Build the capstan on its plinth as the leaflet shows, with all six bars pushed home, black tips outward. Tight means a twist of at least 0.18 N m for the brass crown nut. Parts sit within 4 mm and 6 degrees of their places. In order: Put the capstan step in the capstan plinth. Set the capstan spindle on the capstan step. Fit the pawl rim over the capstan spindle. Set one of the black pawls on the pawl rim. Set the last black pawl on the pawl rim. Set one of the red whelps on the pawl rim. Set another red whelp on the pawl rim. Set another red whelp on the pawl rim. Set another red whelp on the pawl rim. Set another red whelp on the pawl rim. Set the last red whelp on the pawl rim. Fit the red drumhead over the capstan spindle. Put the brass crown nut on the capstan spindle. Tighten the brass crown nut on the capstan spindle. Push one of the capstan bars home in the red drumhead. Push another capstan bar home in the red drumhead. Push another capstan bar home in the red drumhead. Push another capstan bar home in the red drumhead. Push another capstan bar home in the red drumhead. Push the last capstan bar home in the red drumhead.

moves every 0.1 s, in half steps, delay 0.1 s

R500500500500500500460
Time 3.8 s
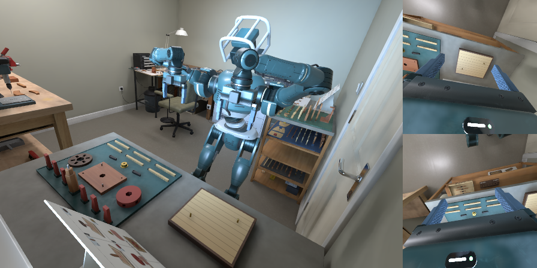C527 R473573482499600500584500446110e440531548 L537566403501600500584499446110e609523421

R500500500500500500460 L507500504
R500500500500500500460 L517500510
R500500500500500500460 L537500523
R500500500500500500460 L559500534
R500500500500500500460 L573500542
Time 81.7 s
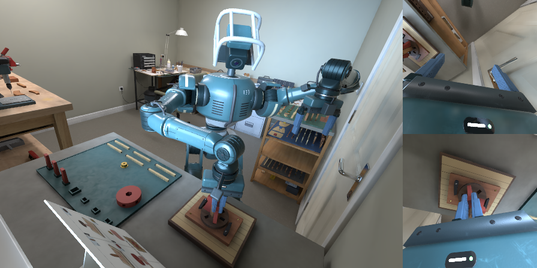C527 R526613349500600500400500508009e468563397 L606566399501600501599499512110e658526452

R500500500
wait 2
R499502502
R500502504498502499500
R499504506
R498504508497502501500
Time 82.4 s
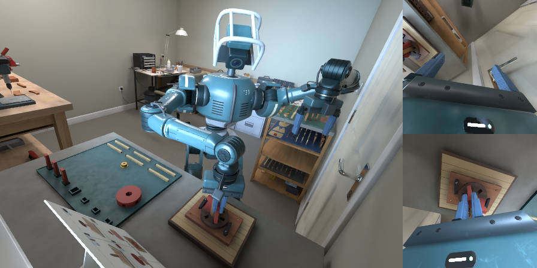C527 R526613350500600500400500509009e468563397 L606566399501600501599499512110e658526452

R499508506
R501510503
R502510501
R502510501
R500510500
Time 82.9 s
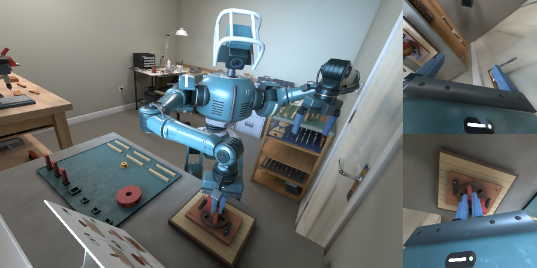C527 R526616351500600499400500510009e467565398 L606566399501600501599499512110e658526452

R500510500
R500510500
R500508500
hold
hold
R500500500
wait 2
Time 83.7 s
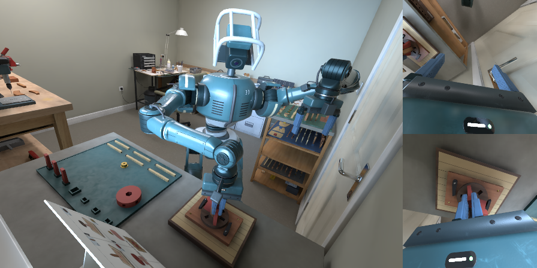C527 R526617351500600499400500510009e467565398 L606566399501600501599499512110e658526452

hold
R500500500500500500510
R500500500500500500506
hold
hold
hold
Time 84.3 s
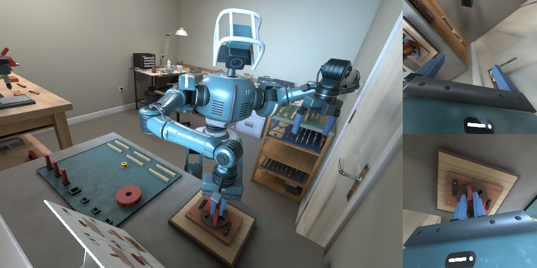C527 R526617351500600499400500510015e467565398 L606566399501600501599499512110e658526452

hold
R500484500
R498462499
R494424499498502499500
R484398499498506499500
R464400501500514500500
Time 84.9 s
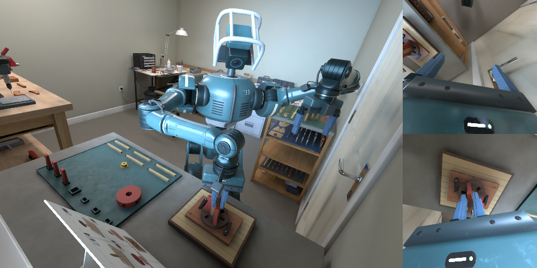C527 R525603351500600498401501511015e465559398 L606566399501600501599499512110e658526452

R440424503502524501511
R411462504502536501500
R387492508500544500500
R372512513500550500500
R367516517500552500500
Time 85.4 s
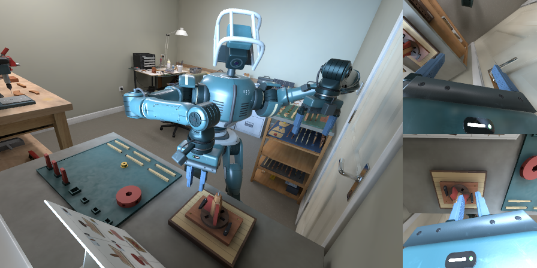C527 R500594352500600498410501543026e448556405 L606566399500600501599499512110e658526452

R366518519502554501500
R366516523502554501500
R364516526502554501500
R366516528500554500500
R368516531500554500500
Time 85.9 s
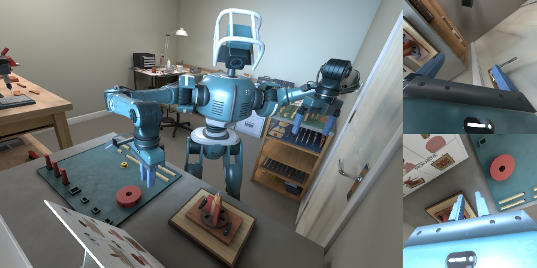C527 R465599358499600499441501581026e426559422 L606566399500600501599499512110e658526452

R369516534502554501500
R370516540502552501500
R372516541500552500500
R371518545500554500500
R372520548500554500500
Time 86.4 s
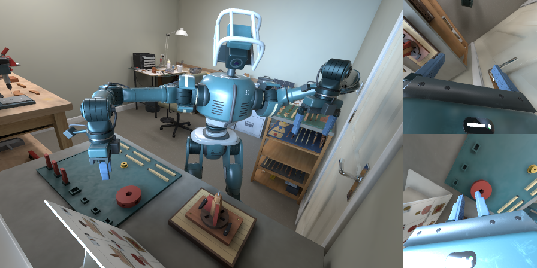C527 R431603368500600499486501599026e414561441 L606566399500600501599499512110e658526452

R374520549500554500500
R374522552502554501500
R378524554502552501500
R380528558500552500500
R387534557499550502500
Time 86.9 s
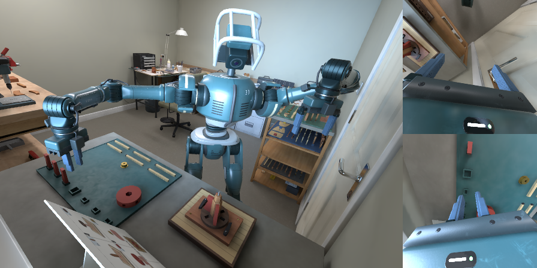C527 R401609380500600500530500595026e409562453 L606566399500600501599499512110e658526452

R398538555499544502500
R428538540500532500500
R460532522500518500500
R486520508502508501500
hold
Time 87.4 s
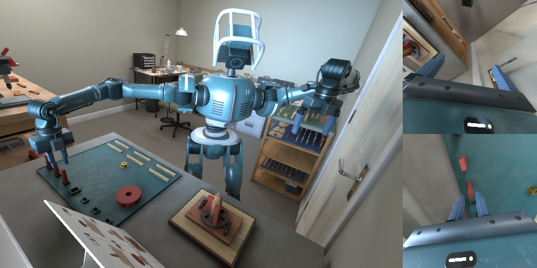C527 R382618390501600500557500582026e408562461 L606566399501600501599499512110e658526452

R500500500
hold
R500502500
R502514497499496502500
R504528498499494502500
R503536499500494500500
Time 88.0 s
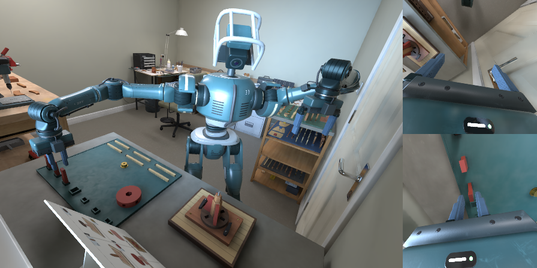C527 R382621390499600500555500583026e408562461 L606566399501600501599499512110e658526452

R500534500
R500522500
hold
hold
R500500500500500500474
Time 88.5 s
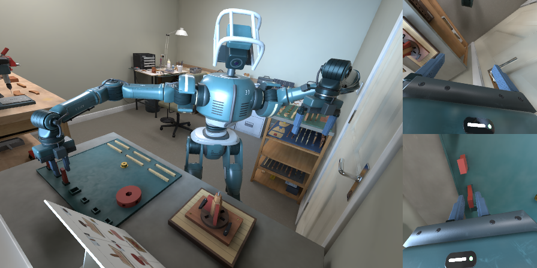C527 R382626390500600500554500584026e408562460 L606566399501600501599499512110e658526452

hold
hold
hold
hold
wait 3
R500482500
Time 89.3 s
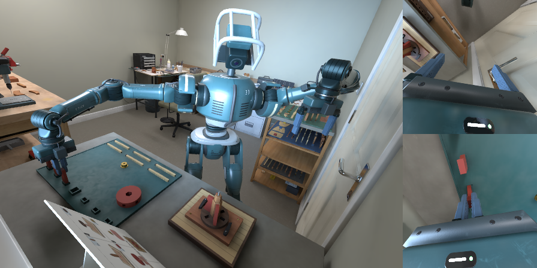C527 R382626390500600500554500584009e408562460 L606566399501600501599499512110e658526452

R507464497
R531452491500494500500
R563452482500486500500
R597458473500480500500
R620466466500476500500
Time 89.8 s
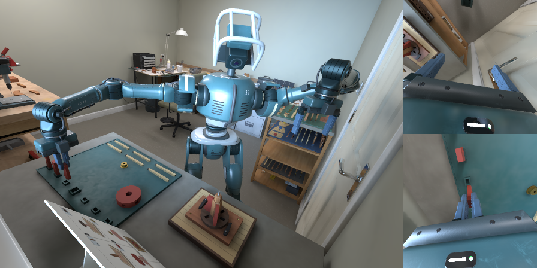C527 R389617388500600500550500587009e408561461 L606566399501600501599499512110e658526452

R633476464501472498500
R634482465501470498500
R635488464501470498500e511500452 Le500500500
R635492464501472498500e515498441
R634490463499472497500e519498434
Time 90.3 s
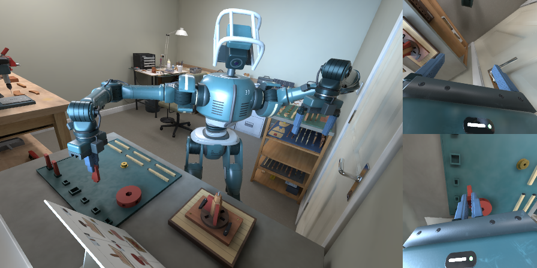C527 R425610379499600500525500597009e410562450 L606566399501600501599499512110e658526452

R634496465501472498500e526500427
R633496464501470498500e533500419
R633496464500470500500e541500415
R633498464498472499500e550500416
R635498464498472499500e558500414
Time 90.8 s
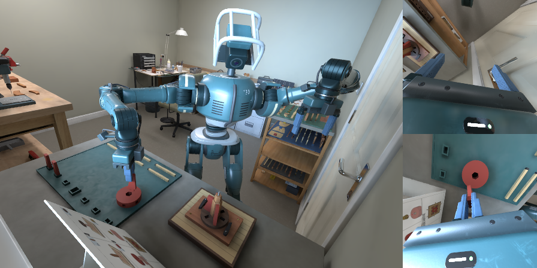C527 R460609370499600500499500600009e420562429 L606566399501600501599499512110e658526452

R635500464499472497500e568500413
R634500463501472498500e578500416
R633502464500472500500e587500420
R633506464498470499500e595500427
R630510465498472499500
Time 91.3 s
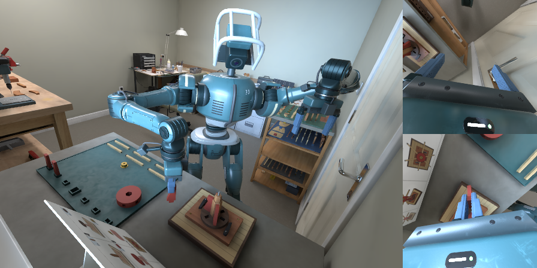C527 R496609361499600500473499596009e442561408 L606566399501600501599499512110e658525452

R617514466498474499500
R585520477500482500500
R552522485498490499500
R521514492498496499500
R506506499
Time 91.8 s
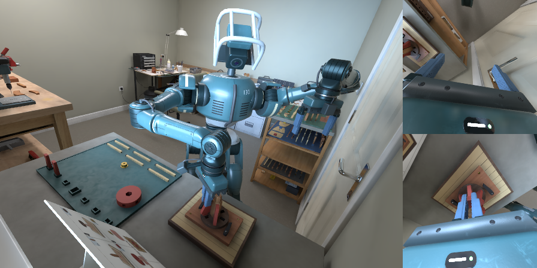C527 R519613354499600500457500590009e459563400 L606566399501600501599499512110e658525452

hold
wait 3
R500500500
R502502501501500498500
R503504502
R505506503
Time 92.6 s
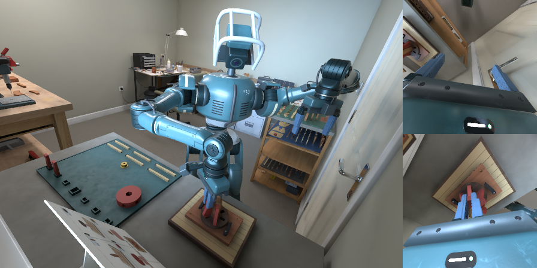C527 R519614355500600500457500590009e459564400 L606566399501600501599499512110e658525452

R505508503
R503510502
R502510501
R500510500
R500510500
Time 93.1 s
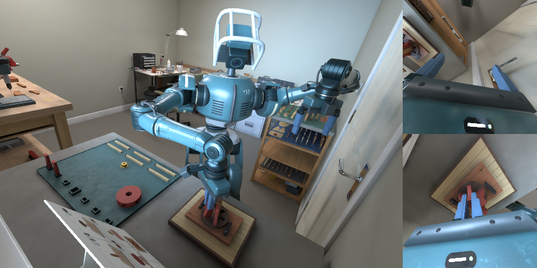C527 R520616355500600500457500590009e459565400 L606566399501600501599499512110e658525452

R500510500
R500508500
R500508500
hold
hold
R500500500
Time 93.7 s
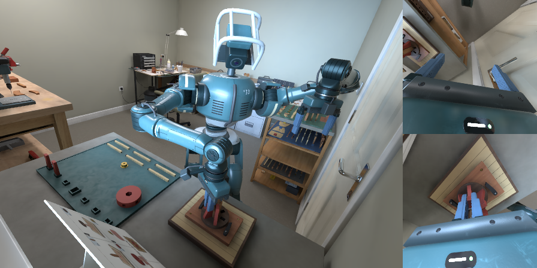C527 R520617355500600500457500590009e459565400 L606566399501600500599499512110e658525452

hold
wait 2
R500502500500500500510
R500502500500500500506
hold
hold
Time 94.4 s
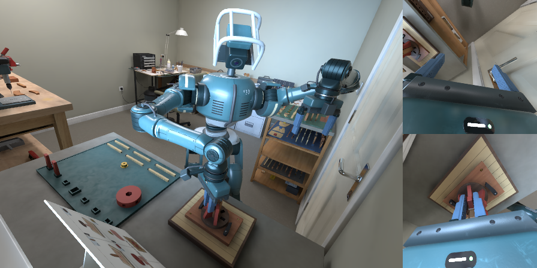C527 R520618355500600500457500590015e459565400 L606566399501600501599499512110e658525452

hold
hold
R498482499
R496462500
R483428497500502500500
R466408493500506500500
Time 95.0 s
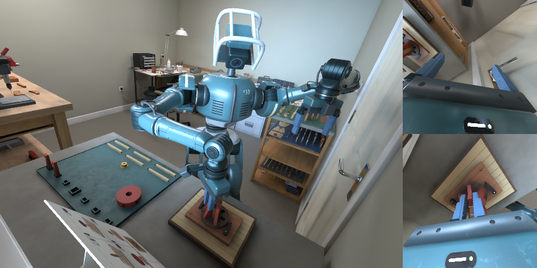C527 R519613355500600500457500590015e458562400 L606566399501600501599499512110e658525452

R440422491500512500500
R415454492500516500511
R388488495500520500500
R371504500500524500500
R363512512500526500500
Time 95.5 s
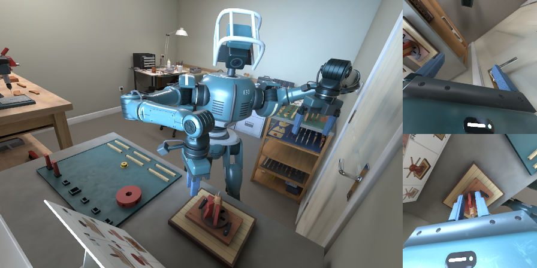C527 R502599353500600500468500595026e448557405 L606566399500600501599499512110e658526452

R364512519500526500500
R364514526502526501500
R366514535502526501500
R368512543501526503500
R370512547499526502500
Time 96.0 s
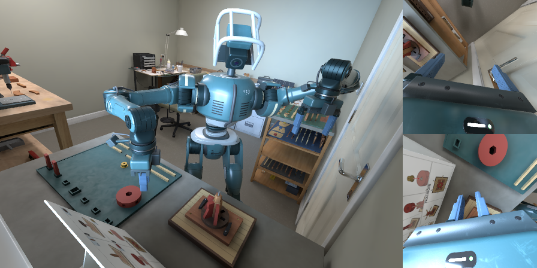C527 R463603360501600500493500600026e423561426 L606566399500600501599499512110e658526452

R372512551500526500500
R372512555502526501500
R374512559502524501500
R376514560500526500500
R375514562500526500500
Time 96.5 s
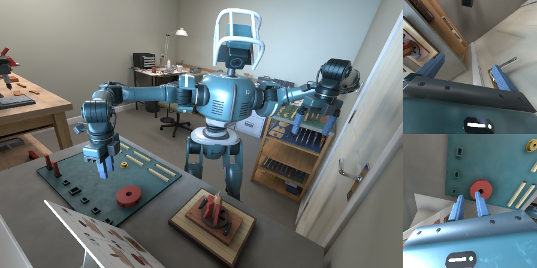C527 R429606374500600500516500599026e411561449 L606566399500600501599499512110e658526452

R377514563501526503500
R375514562501526503500
R376516560500526500500
R374520559500526500500
R375522557502526501500
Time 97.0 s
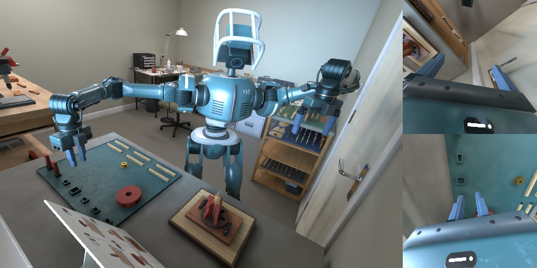C527 R399610388500600500537500593026e408561463 L606566399500600501599499512110e658526452

R380524550501524503500
R387526543499522502500
R417528531499516502500
R450526516501510503500
R478516505
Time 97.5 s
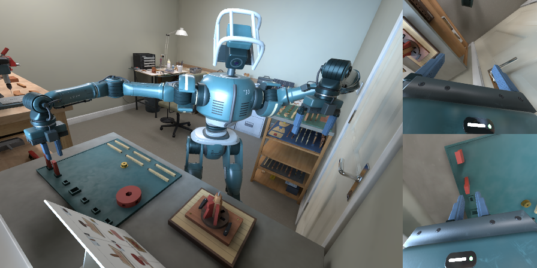C527 R369617400500600500556500583026e407560465 L606566399501600501599499512110e658526452

hold
R501500498500500500500
R501500498
hold
R501502498
R503514499500496500500
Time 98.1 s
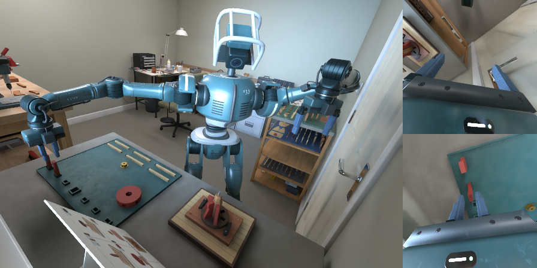C527 R367618401500600500557500582026e407561464 L606566399501600501599499512110e658525452

R504530498500494500500
R504536498
R501534498
R500522500
hold
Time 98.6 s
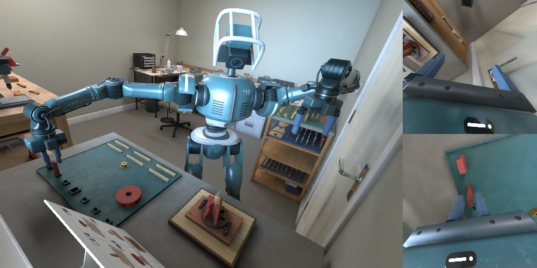C527 R368626400500600500555500584026e407561464 L606566399501600501599499512110e658525452

hold
R500500500500500500474
hold
R500500500
hold
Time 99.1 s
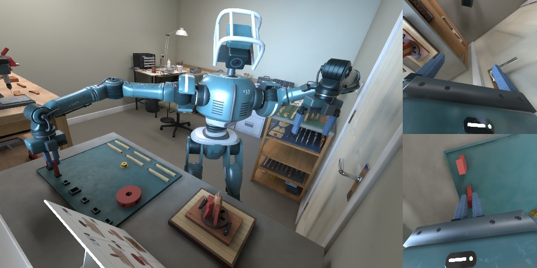C527 R368626400500600500555500584009e407561464 L606566399501600501599499512110e658525452

hold
hold
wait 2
R503482499
R508466495500496500500
R527454479500484500500
